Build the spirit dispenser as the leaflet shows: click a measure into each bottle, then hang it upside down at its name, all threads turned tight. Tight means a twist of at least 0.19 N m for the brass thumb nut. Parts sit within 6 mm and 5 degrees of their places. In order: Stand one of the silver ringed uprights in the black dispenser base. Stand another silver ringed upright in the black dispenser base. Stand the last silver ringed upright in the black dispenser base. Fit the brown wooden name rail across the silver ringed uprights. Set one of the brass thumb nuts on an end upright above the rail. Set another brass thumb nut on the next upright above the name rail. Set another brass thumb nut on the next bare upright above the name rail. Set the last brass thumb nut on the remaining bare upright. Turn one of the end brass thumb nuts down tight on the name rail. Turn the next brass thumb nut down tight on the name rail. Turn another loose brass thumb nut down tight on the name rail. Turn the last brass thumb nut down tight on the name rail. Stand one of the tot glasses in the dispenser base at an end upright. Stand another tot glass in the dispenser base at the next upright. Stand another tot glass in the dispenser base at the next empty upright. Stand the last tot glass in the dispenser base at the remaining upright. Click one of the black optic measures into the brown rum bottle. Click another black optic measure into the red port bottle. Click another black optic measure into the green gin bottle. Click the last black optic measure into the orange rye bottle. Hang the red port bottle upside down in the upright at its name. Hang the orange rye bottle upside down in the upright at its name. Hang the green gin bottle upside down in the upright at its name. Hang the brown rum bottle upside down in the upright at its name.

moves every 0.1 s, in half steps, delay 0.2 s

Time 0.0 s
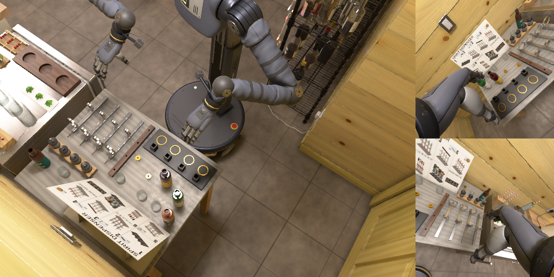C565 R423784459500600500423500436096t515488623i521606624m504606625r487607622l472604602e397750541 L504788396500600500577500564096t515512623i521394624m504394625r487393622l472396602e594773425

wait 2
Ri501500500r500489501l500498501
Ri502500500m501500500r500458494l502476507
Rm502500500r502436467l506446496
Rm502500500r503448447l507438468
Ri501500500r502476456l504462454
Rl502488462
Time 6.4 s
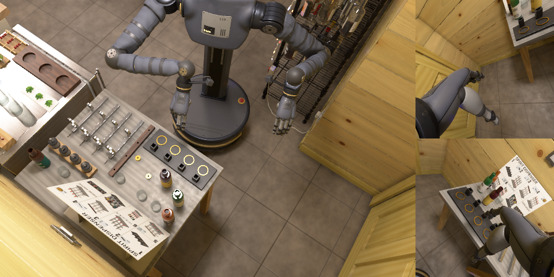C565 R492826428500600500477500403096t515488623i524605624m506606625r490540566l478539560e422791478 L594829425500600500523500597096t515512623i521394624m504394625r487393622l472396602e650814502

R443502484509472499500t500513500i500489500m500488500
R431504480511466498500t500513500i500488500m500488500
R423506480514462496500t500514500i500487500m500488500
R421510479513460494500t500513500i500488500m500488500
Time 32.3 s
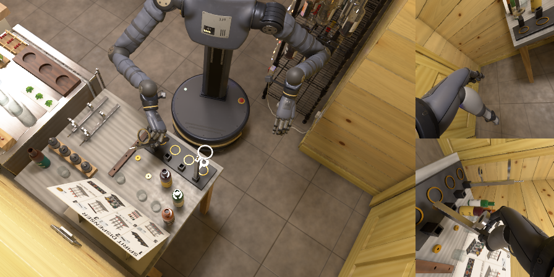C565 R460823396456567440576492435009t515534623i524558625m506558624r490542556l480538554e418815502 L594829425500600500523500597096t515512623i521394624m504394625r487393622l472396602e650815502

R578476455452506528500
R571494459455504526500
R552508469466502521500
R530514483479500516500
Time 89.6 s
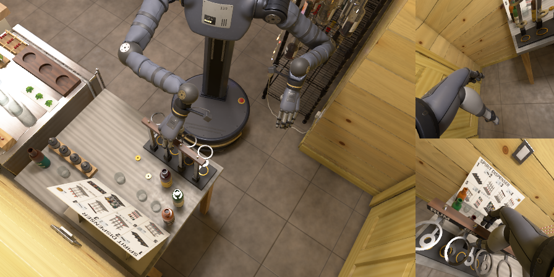C565 R484798386500600498438499422033t515523625i523571625m507571626r490540566l479539559e442765462 L594814425500600500523500597096t515512623i521394624m504394625r487393622l472396602e650800502

R499458503
R501464502
R500476500
R499488498
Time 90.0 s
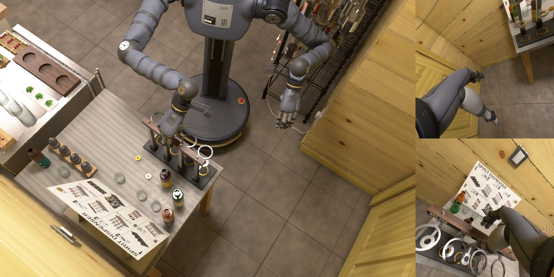C565 R484791386500600498438499422033t515523625i523571625m507571626r490540566l479539559e442762462 L594814425500600500523500597096t515512623i521394624m504394625r487393622l472396602e650800502

hold
R500500500
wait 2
Rt500499500i500502501m500500499
Rt500492501i499510502m499491495
Rt500480501i496522501m498478478
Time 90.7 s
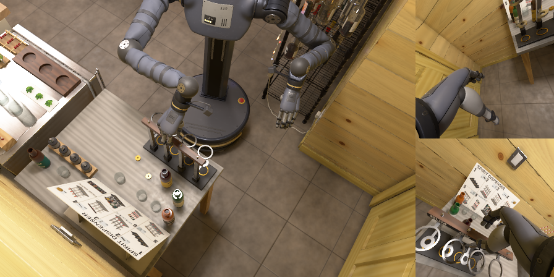C565 R484788386500600498438499422033t515523625i523571625m507571626r490540566l479539559e442760461 L594814425500600500523500597096t515512623i521394624m504394625r487393622l472396602e650800502

Rt500471499i495529498m499474459
Rt500473497i494524496m502483460
Ri495513497m501494475
Ri497505499m500500488
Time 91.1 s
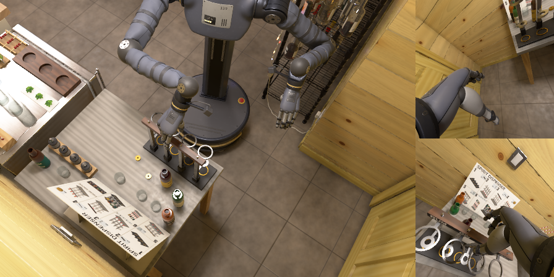C565 R484789386500600498438499422056t515500625i519597626m506545594r490540566l479539559e442760461 L594814425500600500523500597096t515512623i521394624m504394625r487393622l472396602e650800502

Rm500500495
Rm500501497
hold
R502500506t500514501i499493501m500500499 L499498491
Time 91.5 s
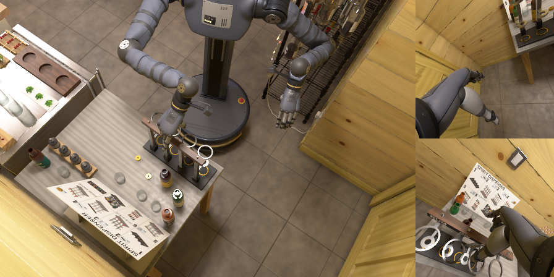C565 R484789386500600498438499422071t515488623i515605624m506543575r490540566l479539559e442760461 L594814425500600500523500597096t515512623i521394624m504394625r487393622l472396602e650800502

R504500517499498498500t500517501i499488501 L496494474501504502500
R505500530499496498500t500515501i500488501e479498508 L486488448502510503500
R507500545t500513500i500493499e479504511 L477482420504516502500
R511500547501502502500t500514500i500492499e487506509 L472474404503522501500e483474399
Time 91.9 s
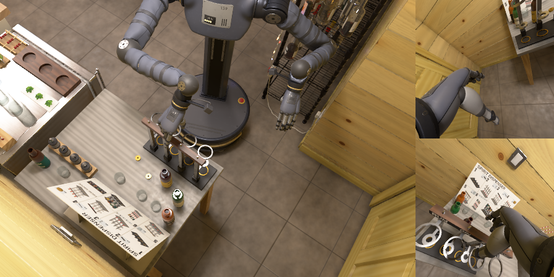C565 R484788389501600498438499421052t515502624i515594626m506543574r490540566l479539559e441761462 L594813421499600501526499597096t515512623i521394624m504394625r487393622l472396602e650799499

R510500538t500513500i500490500 L469470403498526501500e469486403
R508500523503502501500t500510500i500488500 L472472418496526500500e464496421
R504500510t500502500i500488500 L480476442494518499500
Rt500501500i500495500 L487484468494510499500
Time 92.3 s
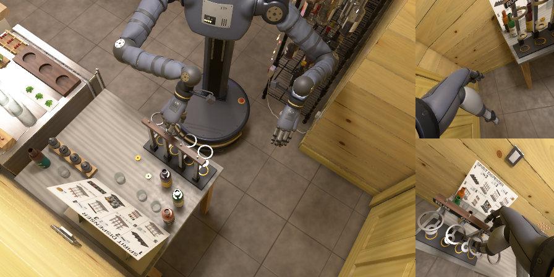C565 R486788398500600498438498422032t515517624i515583625m506543574r490540566l479539559e438761464 L588808401499600502542498591096t515512623i521394624m504394625r487393622l472396602e647794479

Rt500501500i500495500
Rt500499500i500499500 L497498499
Rt501509499i501488498m500500499r500500499l500500499 L500500500
Rt500502500i500498500m500501500r499500500l500500501
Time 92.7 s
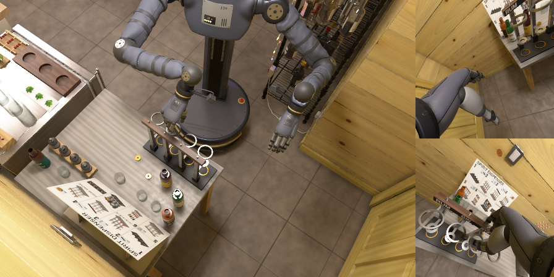C565 R487789398500600499438499422025t515519624i515575626m506543574r490540566l479539559e438761464 L585805395500600500548500588096t515512623i521394624m504394625r487393622l472396602e642793471

Rt501510498i501490498m500500499r500500499l500500499 B503500499
Rt500497501i500504501m500500501r500500501l500500501 B512500498
B525500495
Ri499506501 B537500492
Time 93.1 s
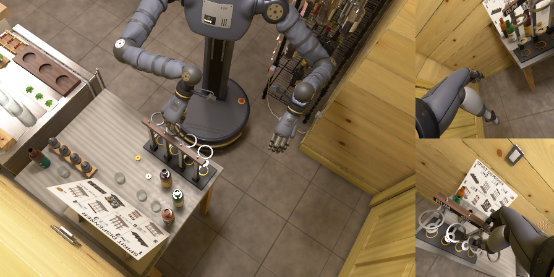C565 R486788398500600498438499422015t515525623i516567624m506543573r490540565l478539559e438761463 L585805394500600500548501588096t515512623i521394624m504394625r487393622l472396602e642793470

Rt500498500 B547499489
L497504492502500499500 B554499488
B559499489
B562499489
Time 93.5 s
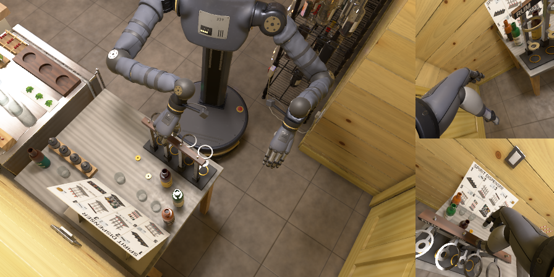C565 R478788382500600498435499424022t515521625i515573625m506543574r490540566l478539560e433761451 L577805375500600500550501586096t515512623i521394624m504394625r487393622l472396602e637793454

B561499489
B557499490
B551500491
B542500492
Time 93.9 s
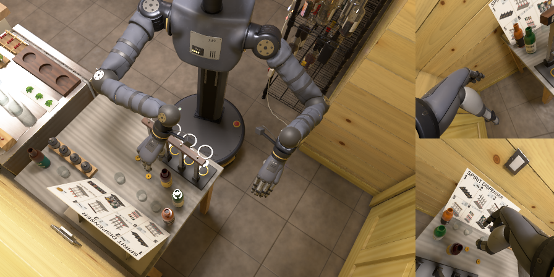C565 R466789357500600499433499426023t515521624i515573625m506543574r490540566l478539560e422761428 L564805347500600500553500585096t515512623i521394624m504394625r487393622l472396602e627793423

L502496506 B531500493
B519500495
B508500499
hold
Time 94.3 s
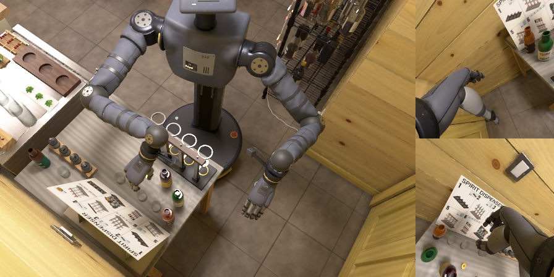C565 R457789342500600499431499427023t515521624i515573625m506543574r490540566l478539560e415761413 L555805330500600500555500583096t515512623i521394624m504394625r487393622l472396602e619793403

hold
hold
hold
R499502498500498500500
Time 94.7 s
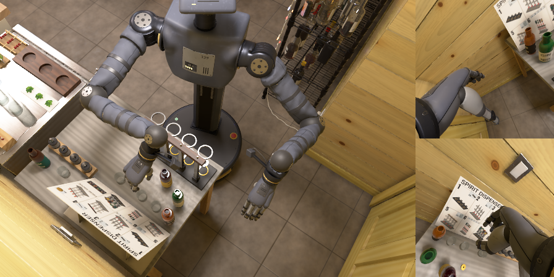C565 R457788342500600498431499427023t515521624i515573625m506543574r490540566l478539560e414761411 L555805330500600500555500583096t515512623i521394624m504394625r487393622l472396602e618793400

R497506502502490499500
R494514509503480498500
R490528511507464496500
R487540513508450495500
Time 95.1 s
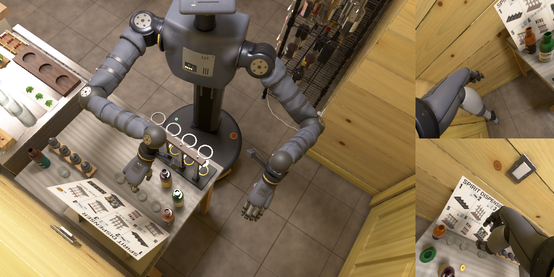C565 R457790342501600500435500424023t515521624i515573625m506543574r490540566l478539560e413762412 L555805330500600500555500583096t515512623i521394624m504394625r487393622l472396602e618793401

R484550515509442492500
R486556519508440490500
R488562522506438491500
R488566526504438491500e458526553
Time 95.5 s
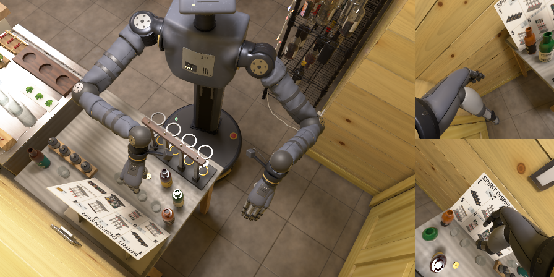C565 R454799345504600507469508405023t515521624i515573625m506543574r490540566l478539560e404767419 L555805330500600500555500583096t515512623i521394624m504394625r487393622l472396602e618793401

R489570531502438489500e462528555
R489574535501438490500
R491578539497438492500
R492578543492438495500
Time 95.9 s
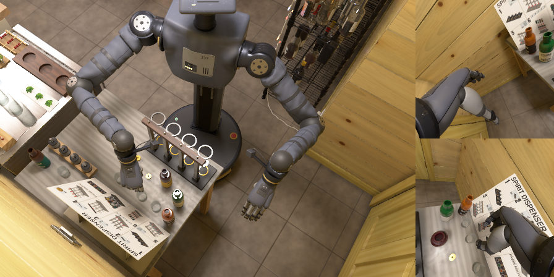C565 R452814352506599513517511402023t515521624i515573625m506543574r490540566l478539560e395774431 L555805330500600500555500583096t515512623i521394624m504394625r487393622l472396602e618793401

R496578550489438498500
R500578557487440499500
R504576559487444501500
R508570557486450504500
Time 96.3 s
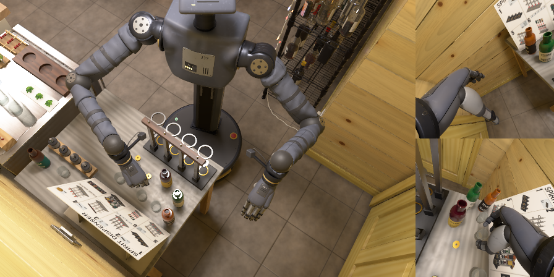C565 R451832362504600509560505420023t515521624i515573625m506543574r490540566l478539560e391781442 L555805330500600500555500583096t515512623i521394624m504394625r487393622l472396602e618793401

R508554542489466505500
R507536526494480502500
R503518512
R499506503500498500500
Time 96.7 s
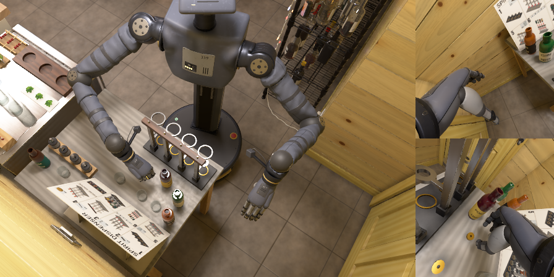C565 R452845372500600500582500443023t515521624i515573625m506543574r490540566l478539560e390787450 L555805330500600500555500583096t515512623i521394624m504394625r487393622l472396602e618793401

hold
R500498500
hold
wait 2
R500510500
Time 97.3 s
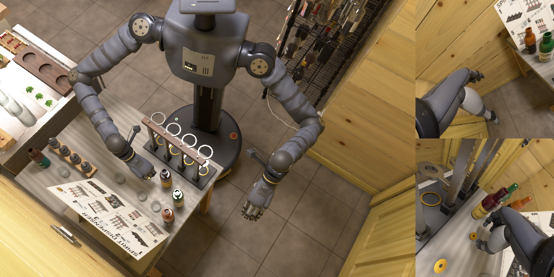C565 R452847373500600500583500445023t515521624i515573625m506543574r490540566l478539560e390788451 L555805330500600500555500583096t515512623i521394624m504394625r487393622l472396602e618793401

R499522498
R501538497
R502550499e510514496
R502550499498500501500
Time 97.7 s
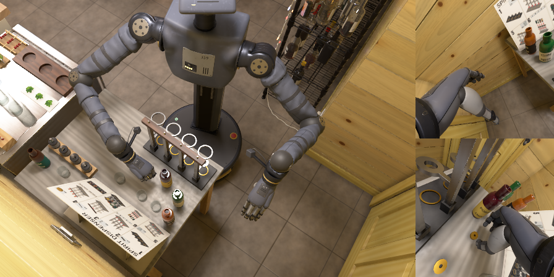C565 R452850373500600500583500445023t515521624i515573625m506543574r490540566l478539560e390789451 L555805330500600500555500583096t515512623i521394624m504394625r487393622l472396602e618793401

R499540498
R498528501
R501518502
hold
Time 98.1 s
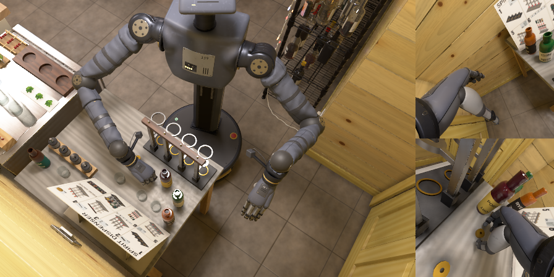C565 R452860372500600500583500445023t515521624i515573625m506543574r490540566l478539560e392792450 L555805330500600500555500583096t515512623i521394624m504394625r487393622l472396602e618793401

hold
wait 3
Rt500506500i500495500
hold
Ri500495500
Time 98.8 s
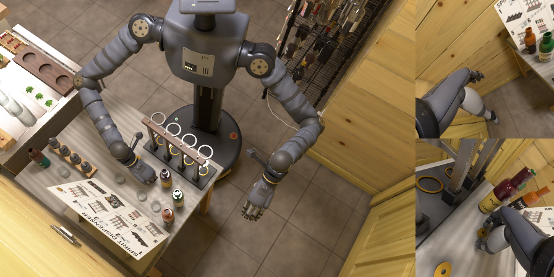C565 R452862372500600500583500445023t515521624i515573625m506543574r490540566l478539560e393793450 L555805330500600500555500583096t515512623i521394624m504394625r487393622l472396602e618793401

Rt500505500i500495500
Rt500504500i500495500
Rt500504500i500495500
Rt500501500i500498500
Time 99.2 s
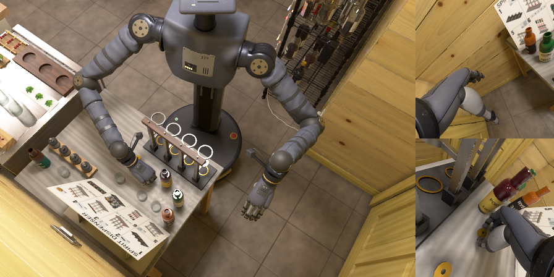C565 R452862372500600500583500445014t515527624i515567626m506543574r490540566l478539560e393793450 L555805330500600500555500583096t515512623i521394624m504394625r487393622l472396602e618793401

Rt500508498i501491498m500500499r500500498l501500499
Rt501516495i502484495m500500497r500500497l501500497
Rt502522493i504479492
Rt502520493m500500497r500500497l501500497
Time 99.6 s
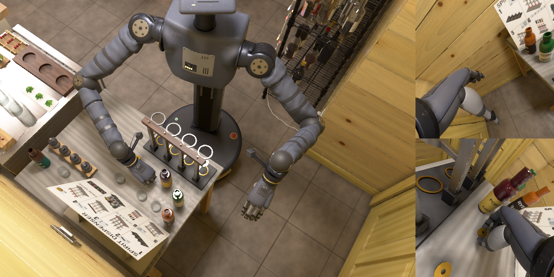C565 R452862372500600500583500445011t515528625i515565626m506543574r490540566l478539560e393793450 L555805330500600500555500583096t515512623i521394624m504394625r487393622l472396602e618793401

Rt502521493i504478492m500500497r500500497l501500497
Ri502479492m500500497r500500497
Rm500500497r500500497l500500498
Rm500500497r500500497l500500498
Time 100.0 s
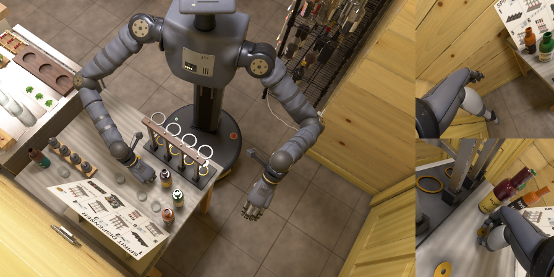C565 R452862372500600500583500445008t515530624i517563625m506543570r490540562l479539556e393793450 L555805330500600500555500583096t515512623i521394624m504394625r487393622l472396602e618793401

hold
Rt502522493m500500497r500501498l500501498
hold
hold
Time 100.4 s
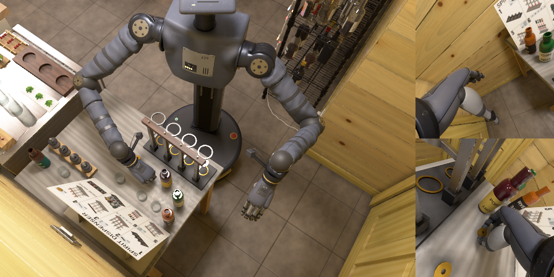C565 R452862372500600500583500445009t515530624i516563625m506544566r491540558l479540553e393793450 L555805330500600500555500583096t515512623i521394624m504394625r487393622l472396602e618793401

R500490500m500501498r499501499l500501499
R499478498
R495458489501500502500
R495440477502500506500m500501499r500501499l500501499
R501428461501500509500
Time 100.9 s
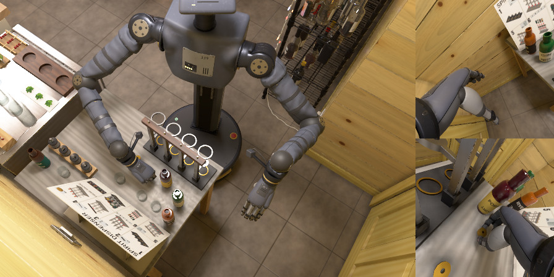C565 R452859372500600499583500445009t515530624i516563625m506544563r490541557l478541552e392792450 L555805330500600500555500583096t515512623i521394624m504394625r487393622l472396602e618793401

R513422449500498512500
R530418450501498513500r500502499
R546416457502500511500
R555418467503502508500e527462438
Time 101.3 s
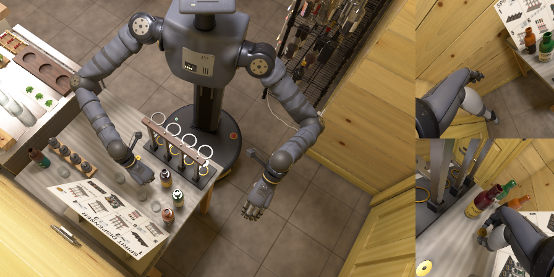C565 R452844364493600500583505445009t515530624i516563625m506545563r490542556l478542551e393787442 L555805330500600500555500583096t515512623i521394624m504394625r487393622l472396602e618793401

R560418476502502506500e527458442
R566418484
R567418490501502502500
R570420498
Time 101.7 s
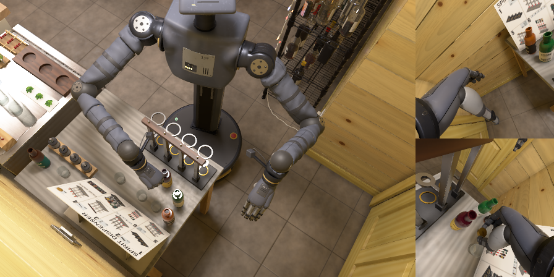C565 R464826357487599502582512445009t515530624i516563625m506545563r490543556l478542551e399778429 L555805330500600500555500583096t515512623i521394624m504394625r487393622l472396602e618793401

R570422503503502501500
R572422509504504500500
R572424516504504500500
R572428523503504498500
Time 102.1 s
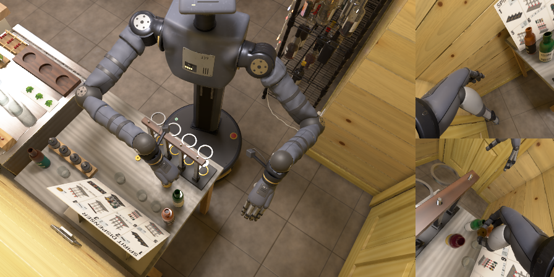C565 R479808356486599503582513444009t515530624i516563625m506545563r490543556l478542551e407771418 L555805330500600500555500583096t515512623i521394624m504394625r487393622l472396602e618793401

R573434529503504498500
R571450538503504498500
R564468540503506498500e532478480
R545488533e517486489
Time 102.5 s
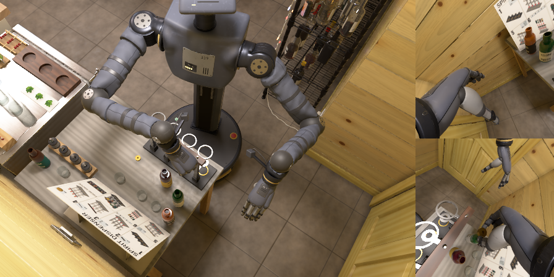C565 R496792361487599506580514441009t515530624i516563625m506545563r490543556l478542551e416763410 L555805330500600500555500583096t515512623i521394624m504394625r487393622l472396602e618793401

R524504523501502497500
R509506511
hold
R500500500
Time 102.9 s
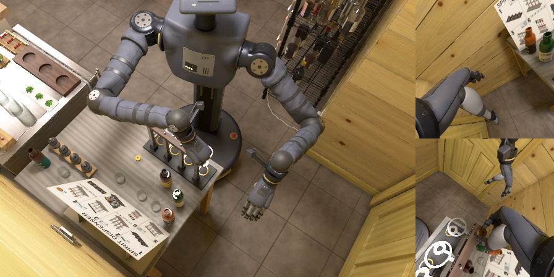C565 R506789368489599508578514439009t515530624i516563625m506545563r490543555l478542551e421760407 L555805330500600500555500583096t515512623i521394624m504394625r487393622l472396602e618793401

hold
hold
Rt503522492i503480493
hold
hold
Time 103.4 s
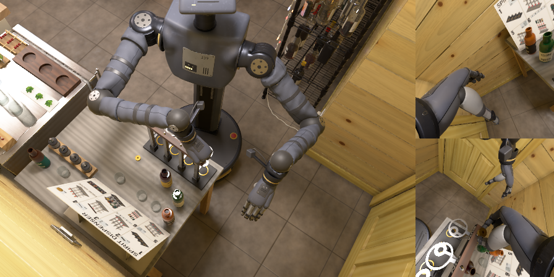C565 R506789368489599508578514439009t515530624i516563625m506545563r490543555l478542551e421760407 L555805330500600500555500583096t515512623i521394624m504394625r487393622l472396602e618793401

R498504501502500499500
R498510501502502496500
R498510501
R498506501
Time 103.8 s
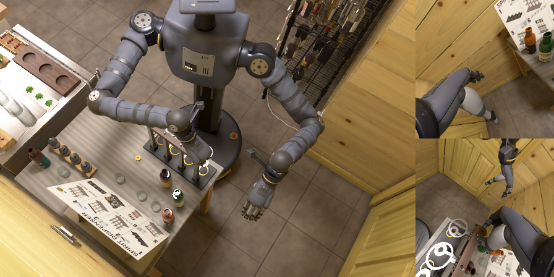C565 R506789368489599509578514439009t517531624i515564625m506545563r490543556l478542551e421761407 L555805330500600500555500583096t515512623i521394624m504394625r487393622l472396602e618793401

R498504501
R498502501t500521493i504478492
R497500502
R495500503
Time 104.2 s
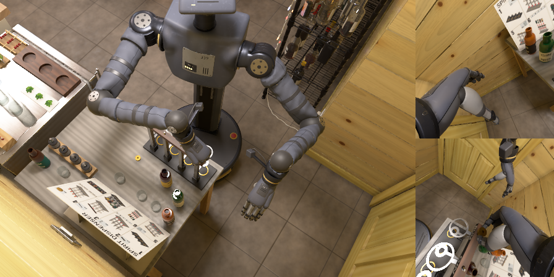C565 R506791368491599509578513439009t517531624i515564625m506545563r490543556l478542551e420762408 L555805330500600500555500583096t515512623i521394624m504394625r487393622l472396602e618793401

R497502502
R498502504
R498502504
R497502502
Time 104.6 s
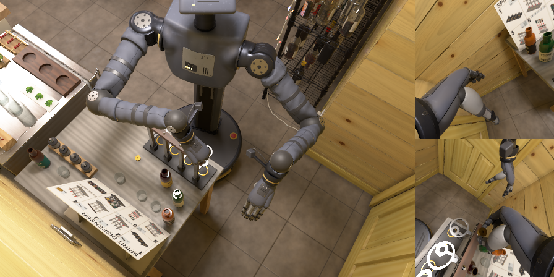C565 R505791369491599509578513439009t516531624i516564626m506545563r490543555l478542551e420762408 L555805330500600500555500583096t515512623i521394624m504394625r487393622l472396602e618793401

R497504502496500493500
R497506502490500488500
R497510502489500486500
R498514501491498487500
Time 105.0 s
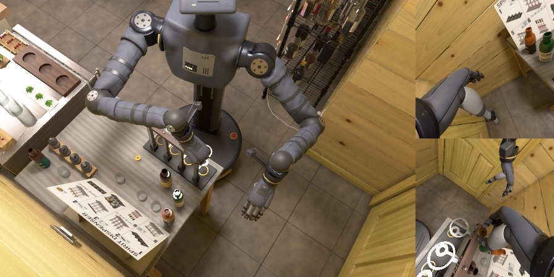C565 R505791369493599508578510438009t516531624i516564626m506545563r490543556l478542551e418763409 L555805330500600500555500583096t515512623i521394624m504394625r487393622l472396602e618793401

R500512500495498492500
R499510498
hold
hold
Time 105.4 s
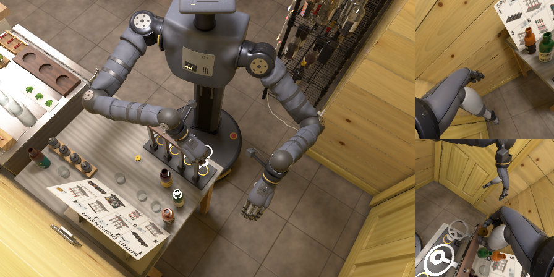C565 R505792369502600501579499439009t515531624i516564626m506545563r490543555l478542551e414768412 L555805330500600500555500583096t515512623i521394624m504394625r487393622l472396602e618793401

hold
R500502500
R500496500501500502500
R503490498505500508500
R507482496510500512500t504521493
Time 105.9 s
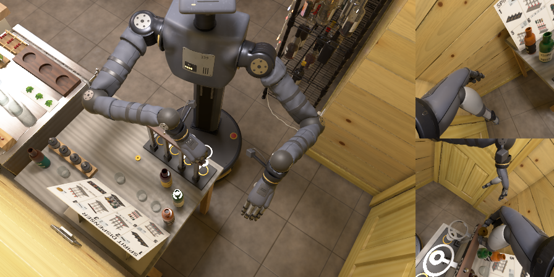C565 R505792369502600501579499439009t515531624i516564626m506545563r490543555l478542551e414768412 L555805330500600500555500583096t515512623i521394624m504394625r487393622l472396602e618793401

R508484495510500512500
R507492496510500512500
hold
R500498500
